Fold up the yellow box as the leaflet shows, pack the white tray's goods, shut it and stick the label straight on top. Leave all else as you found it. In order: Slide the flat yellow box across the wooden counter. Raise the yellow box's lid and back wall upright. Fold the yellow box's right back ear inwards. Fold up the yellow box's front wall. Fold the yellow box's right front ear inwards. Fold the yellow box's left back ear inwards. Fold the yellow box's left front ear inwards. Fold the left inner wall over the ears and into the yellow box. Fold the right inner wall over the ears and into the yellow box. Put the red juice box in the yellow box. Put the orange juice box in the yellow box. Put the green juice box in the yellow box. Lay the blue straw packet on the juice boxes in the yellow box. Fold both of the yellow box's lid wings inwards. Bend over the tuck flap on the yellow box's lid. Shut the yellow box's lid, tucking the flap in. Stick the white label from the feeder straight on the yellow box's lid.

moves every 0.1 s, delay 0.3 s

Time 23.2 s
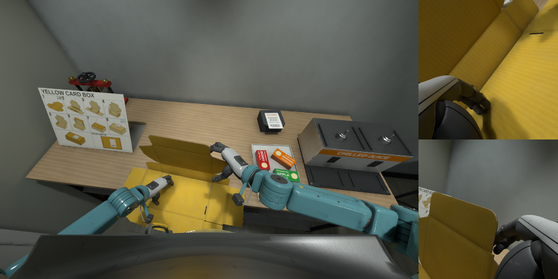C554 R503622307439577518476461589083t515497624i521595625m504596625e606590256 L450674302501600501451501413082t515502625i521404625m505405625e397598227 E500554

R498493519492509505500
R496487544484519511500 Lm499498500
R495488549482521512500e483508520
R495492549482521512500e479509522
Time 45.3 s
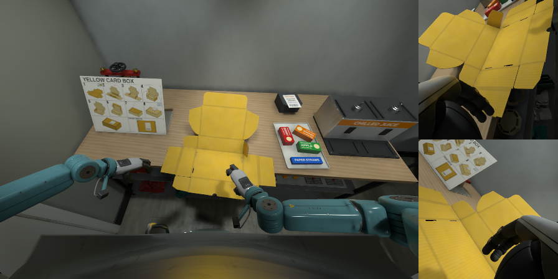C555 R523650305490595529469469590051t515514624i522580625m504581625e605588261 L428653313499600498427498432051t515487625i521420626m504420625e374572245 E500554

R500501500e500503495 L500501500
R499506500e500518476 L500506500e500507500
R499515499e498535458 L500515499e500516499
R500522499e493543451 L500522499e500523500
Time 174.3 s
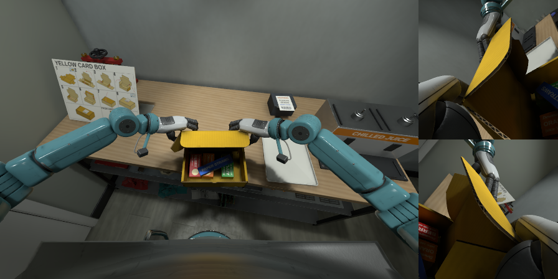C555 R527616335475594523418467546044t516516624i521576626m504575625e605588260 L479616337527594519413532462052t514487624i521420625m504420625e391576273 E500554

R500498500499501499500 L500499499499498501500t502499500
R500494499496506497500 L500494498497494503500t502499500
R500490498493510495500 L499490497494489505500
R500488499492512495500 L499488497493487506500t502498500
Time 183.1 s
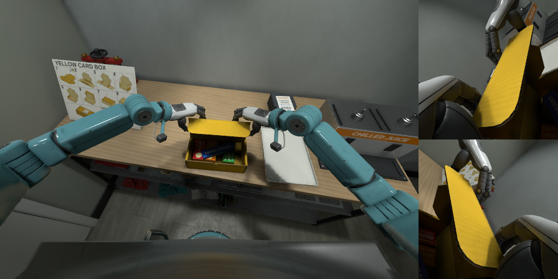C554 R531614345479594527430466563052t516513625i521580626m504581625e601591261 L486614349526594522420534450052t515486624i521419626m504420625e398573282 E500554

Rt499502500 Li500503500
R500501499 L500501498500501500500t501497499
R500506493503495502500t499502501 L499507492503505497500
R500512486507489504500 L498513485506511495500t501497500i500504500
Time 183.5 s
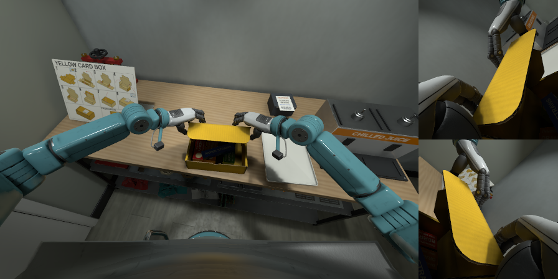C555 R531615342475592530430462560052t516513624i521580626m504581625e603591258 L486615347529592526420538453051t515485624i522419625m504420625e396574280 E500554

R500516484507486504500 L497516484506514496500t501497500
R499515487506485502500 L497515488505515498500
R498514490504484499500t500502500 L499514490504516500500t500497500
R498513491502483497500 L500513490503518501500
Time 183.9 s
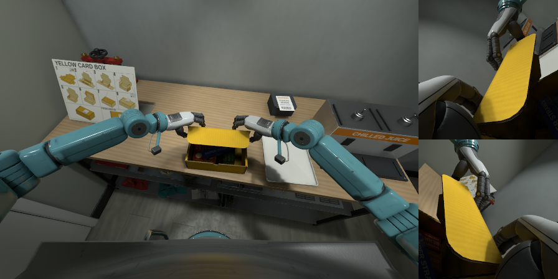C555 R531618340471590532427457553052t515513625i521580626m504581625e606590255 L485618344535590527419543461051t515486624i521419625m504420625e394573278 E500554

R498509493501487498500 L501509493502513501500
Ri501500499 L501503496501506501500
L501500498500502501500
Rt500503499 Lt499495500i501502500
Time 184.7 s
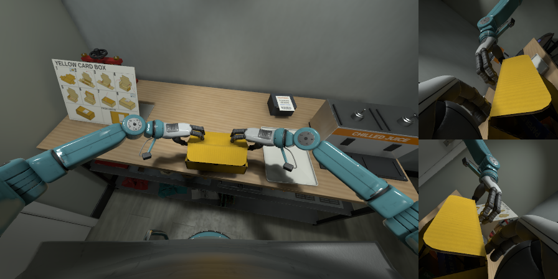C555 R530625334462588529415455528053t515512625i521580625m504581625e608588256 L485625338542588522412545488053t516488624i521420625m504420625e396578276 E500554

Ri500499501 L496489486495487502500t501499500i501500500
L502491487495486501500t500503500i500499500e489488497
L505492487495487500500i500498499
Rt500504500 L505492487495486500500t500503500i499498499
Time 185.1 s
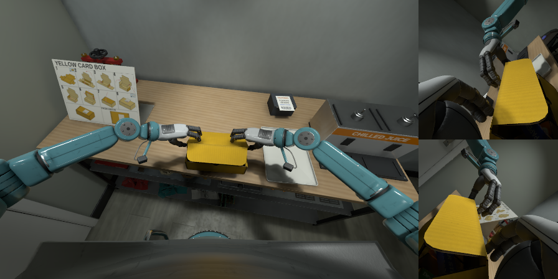C554 R530624334462588529415455528053t515513624i521581625m504581625e607588256 L482621334540589523413544479047t515483625i521422626m504420625e389573274 E500554

Ri500498500 L504492489495485500500
L505492490495483500500
L511493492496482500500
L516495494497482501500
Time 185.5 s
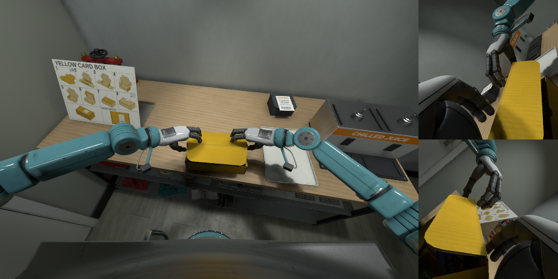C555 R530624334462588529415455528053t515513624i521581626m504581625e607588256 L483617328534591523418541460050t515486625i522420625m504420625e387573270 E500554

L522497497499482501500
L526497499500482500500
Ri501497499 L528498499500482500500
L526499500501483500500e545525497
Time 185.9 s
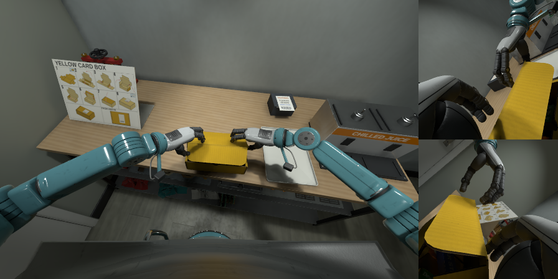C554 R530624334462588529415455528052t515513625i521581626m504581625e608588256 L487615324528593525431537438051t515486625i521420625m504420625e393586263 E500554

Rt500503499 L517507504501489500500
L507515508
Ri500497500 L501519510
L500519511
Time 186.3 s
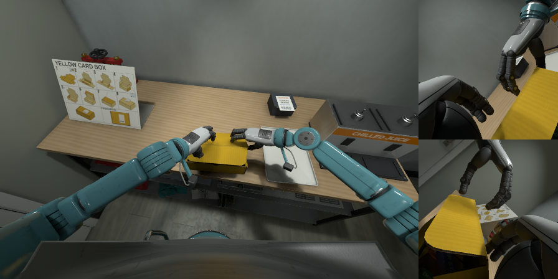C555 R530624334462588529415455528052t515513625i521581625m504581625e607588256 L498614324521593531450537422051t515486625i521420625m504420625e412599261 E500554

R500500496 L500517512502501499500
R501500493500501500500 L500514512505501498500
R500500494t500503500 L500508508504500498500
hold
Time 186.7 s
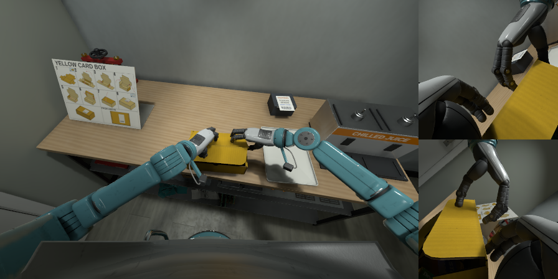C554 R530625334462588529415455528052t515513624i521580625m504581625e608588256 L500620328519593532453538420052t515487625i521420625m504420625e415601261 E500554

R500500500t501503501i500499501
Ri500500501
Lt499497499
R500503498500498500500t501502500 L499504499503500498500
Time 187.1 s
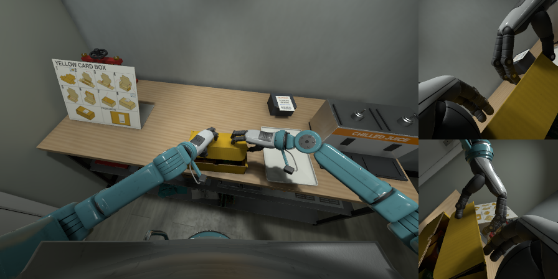C554 R530625332463588529416455529051t514514624i521579625m504581625e609588255 L500624331522591536453542422053t516488625i521420625m504420625e416601259 E500554

R502508495501495500500 L497509496506499496500
R505511493501492499500 L496513493509499495500t499496500
R508511494500492498500t501501500i501499499 L497515492511500494500
R509511495500492498500t501500500 L497513492512500493500
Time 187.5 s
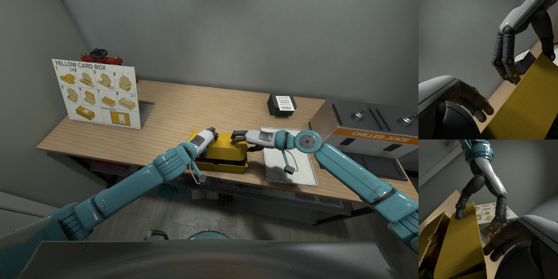C554 R530625332462588529415455528051t514514625i521579626m504581625e609588254 L500624331523590537454543423053t515488624i521420625m504420625e415602258 E500554

R509512496500491497500t500498500 L497509493512500493500
R506511497499493497500 L502506490
Ri500496500 L510502484498500502500t498497500
R503496497i500495500 L511501484491500505500e498498511
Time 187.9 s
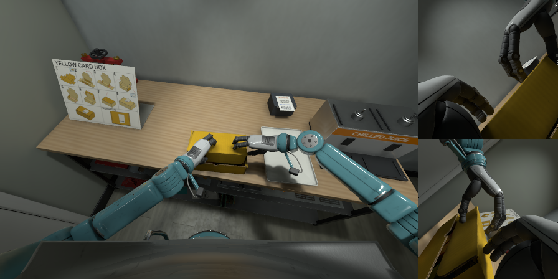C554 R533629329461588525412456517051t515515625i521582625m504581625e608588254 L499629328530582550459558430052t516487624i521420625m504420625e416606244 E500554

R508483492i500495500 L506506488489500507500t500501500e495496517
R510473489i500498500 L501509493489500507500
R510470487i500501500 L500509495490500506500
R508477490 L500513495492500505500
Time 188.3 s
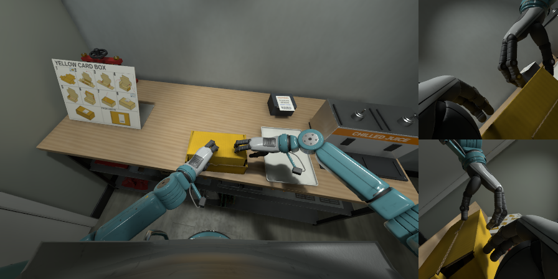C555 R535631327461590522410458512052t515514625i521580625m504581625e608588255 L502631322530582550459558430050t514485624i521420625m504420625e418607239 E500554

R504489495 L500519495i500502500
Ri500501500 L500517496
L499509498499501500500
Lm500502501
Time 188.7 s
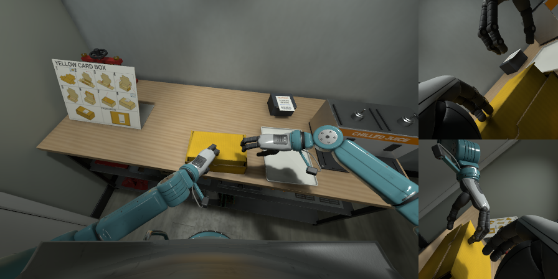C555 R539620323462590522410459512051t515514625i521579625m504581625e616582251 L502636319522590538454544423052t514486624i521418625m504419625e417606245 E500554

L500502500i501502501
Lt501501500i500501500
L500501500m500503500
Li500499500
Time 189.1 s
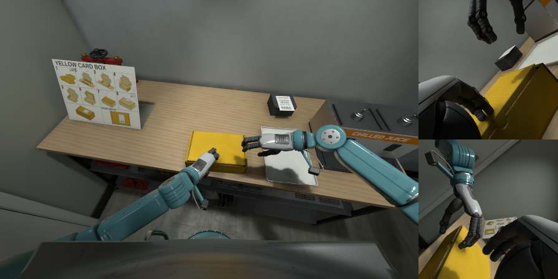C555 R539620322462590522410458512052t515513625i521580625m504581625e616582251 L502640318522590537453543422052t514486624i521419625m504418625e417607244 E500554

L500503500
L500505500
L500507500m500503499
L500507500
L500507500
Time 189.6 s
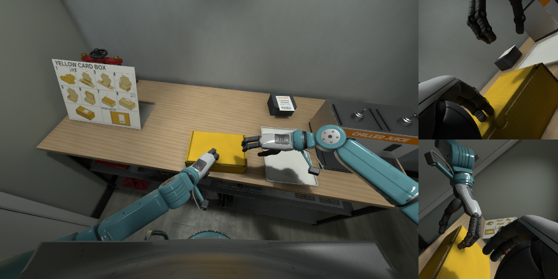C555 R539620322462590522410458512052t515513625i521580625m504581625e616582251 L502640318522590537453543422052t515487624i521420626m504419626e417607244 E500554

L499506499
hold
hold
Lm500504500
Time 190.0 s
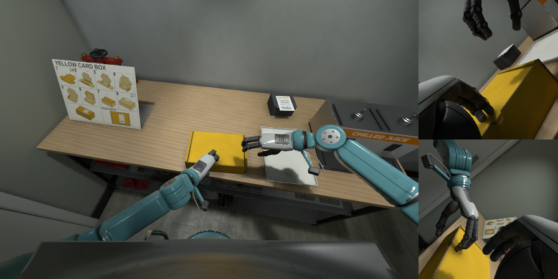C555 R539620322462590522410458512052t515513625i521580625m504581625e616582251 L502643318522590537453543423052t515487624i521419626m504420625e418607243 E500554

hold
Rt500504500i500496500m500496500 L500502500
Rt500510500i500491500m500491500 L500498500m500505500
Rt500506499i500497500m500498500 L498490500
Rt500500499m500499500 L492474500499499500500m500504500
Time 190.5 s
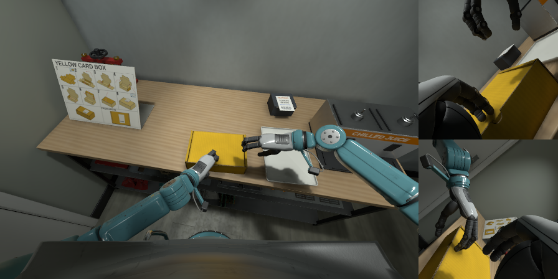C554 R539620322462590522410458512052t515514625i521580625m504581625e616582251 L502643318522590537453543423053t515487624i521419626m504418625e418607242 E500554

Rt500502500i500496500m500496500 L484466497498499501500m500499500e479491511
Rt501509499i500493499m500496499 L470476493496500502500m500497500e467486507
Rt500499500i499500500m500499500 L458490491495500503500
Rt500501500i500499500m500497500 L452498490494500504500
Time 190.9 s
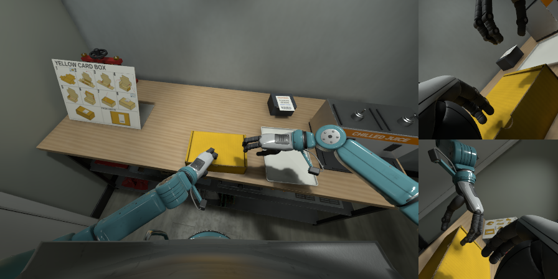C555 R539620322462590522410458512041t515519624i521576625m504576625e616582251 L499636318521591536454542422050t515487624i521419626m504423625e416606243 E500554

Rt500510498i500493499m500496499 L452500490494500503500
Rt500499500i500501500m499500500 L452502491494500503500
Rt500501500i500499500m500499500 L452505490494500504500
Rt500496501i500502501m500500501 L454511490494499504500
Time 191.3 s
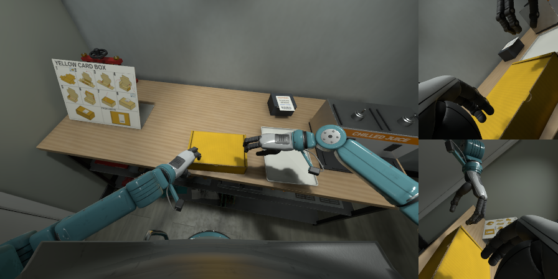C554 R539619322462590522410458512034t515523624i521571625m504571625e616582251 L481632314517594529452534419052t515487624i521419626m504420625e400599244 E500554

L455517491495499503500
L456521491495500503500
L457522491495500503500
L457522491494500503500e481472496
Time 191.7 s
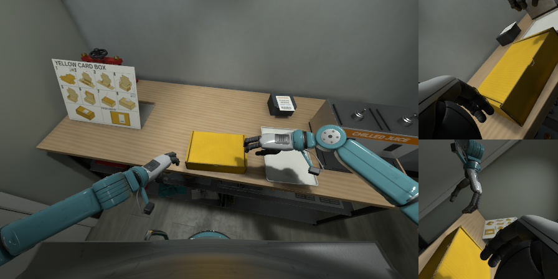C555 R539619322462590522410458512030t515525624i521570625m504570625e616582251 L461635309512597521451524416052t515487624i521419626m504420625e384586240 E500554

L462519492495500503500e485476498
L478511496e492487499
Le498496500
hold
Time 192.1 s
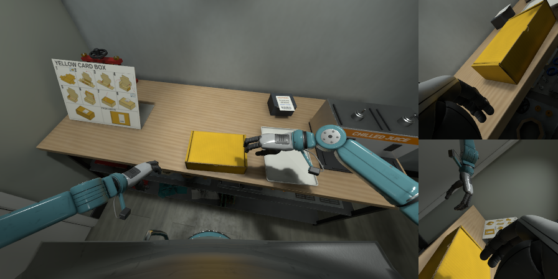C554 R539619322462590522410458512031t515524624i521570625m504570625e616582251 L443644305508599513450516415052t515487624i521419626m504420625e375574236 E500554

hold
L500500500
hold
R500503500e498506499 L500503500e501505498
R500511500e495518498 L500511500e502515496
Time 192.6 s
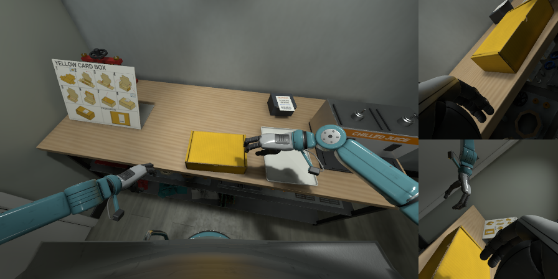C555 R539619322462590522410458512031t515524624i521570625m504570625e616582251 L439646304507599512450514414052t515487624i521419626m504420625e373571236 E500554

R500520500e494528498 L500520499499499500500e503524495
R500525501e494532498 L500525500e503529495
R500528501e494532498 L500528500e504530495
R500525500e496529499 L500525500e503527496
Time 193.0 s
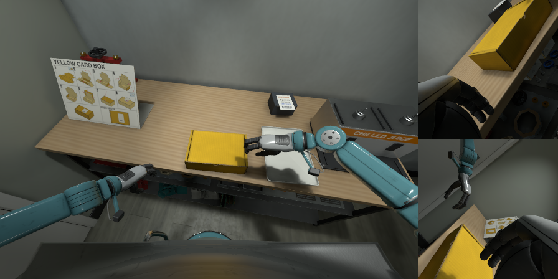C554 R539620322462590522410458512031t515524624i521570625m504570625e615582250 L439646304507599512450514414052t515487624i521419626m504420625e373571234 E500554

R500522500e498526499 L500522500e502525496
R500519500e499525500 L500519501e502523496
R500514500e500523500 L500514501e500520497
R500505500e500514500 Le500512496
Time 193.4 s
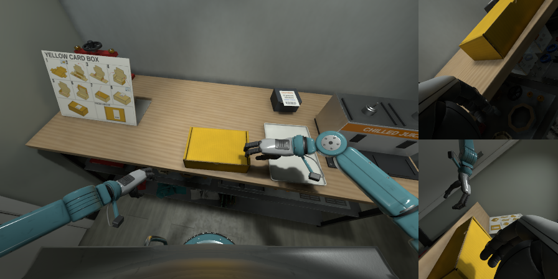C554 R539621318462590522410458512031t515524624i521570625m504570625e613586245 L439648300507599512451514414052t515487624i521419626m504420625e374573229 E500554

hold
hold
hold
hold
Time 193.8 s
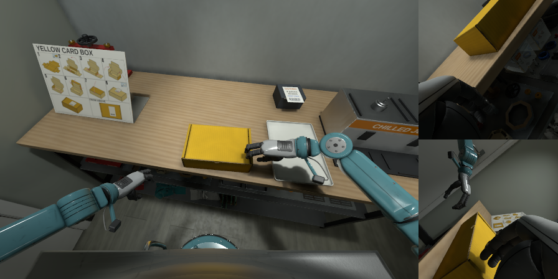C555 R539619316462590522410458512031t515524624i521570625m504570625e613588242 L439645298507599512451514414052t515487624i521419626m504420625e375574225 E500554

R510488507502506502500
R522476514504513505500
R532479521506520508500
R539490527508524510500
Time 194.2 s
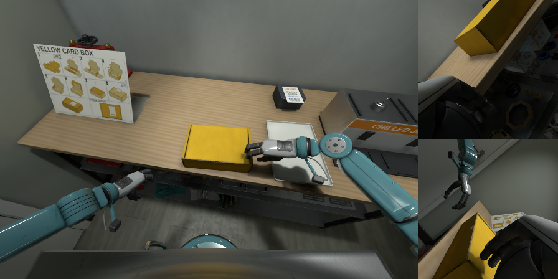C555 R540619316461589523410458513031t515524624i521570625m504570625e613588242 L439646298507599512451514414052t515487624i521419626m504420625e375575225 E500554

R542497530508527510500 L500500500
R543498530508527510500
R542497529508527510500
R542498529508528510500
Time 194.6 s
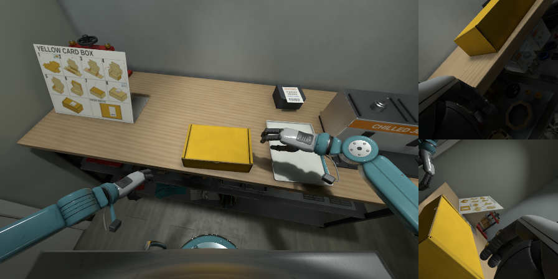C555 R554611327461582543423446534031t515524624i521570625m504570625e615586235 L439646298507599512451514414052t515487624i521419626m504420625e375575225 E500554

R542498530508528510500
R541497531509527510500
R540497531509527510500
R540497531508527510500
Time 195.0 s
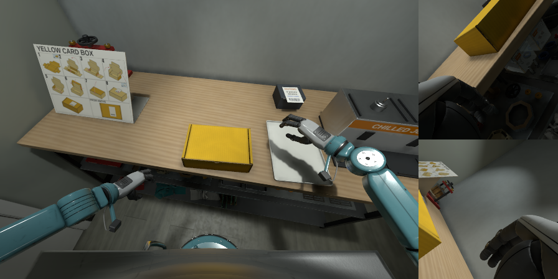C554 R573609340471570565451431553031t515524624i521570625m504570625e610592227 L439645298507599512451514414052t515487624i521419626m504420625e375575225 E500554

R539499533508527510500
R536502536507525509500
R525514539505517506500
R512525542503509502500
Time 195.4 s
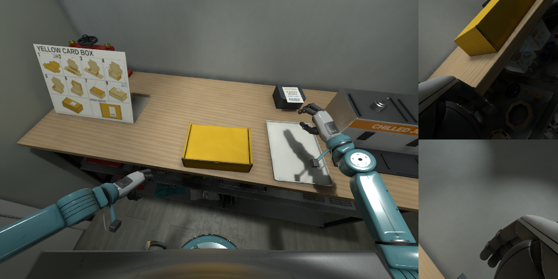C554 R591608354491559581484419557031t515524624i521570625m504570625e599600230 L439646298507599512451514414052t515487624i521419626m504420625e375575225 E500554

R502531544501503501500
R499529542
R498518527
R497506510
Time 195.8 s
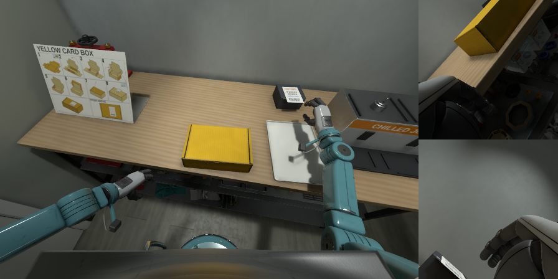C555 R601615370504553585502415553031t515524624i521570625m504570625e578606247 L439646298507599512451514414052t515487624i521419626m504420625e375575225 E500554

hold
hold
R501501508
R501501516
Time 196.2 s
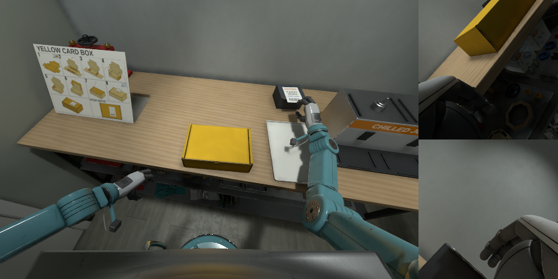C555 R601621379504553585502415553031t515524624i521570625m504570625e571602263 L439646298507599512451514414052t515487624i521419626m504420625e375575225 E500554

R501501520
R501502520
R501501520
R501501518
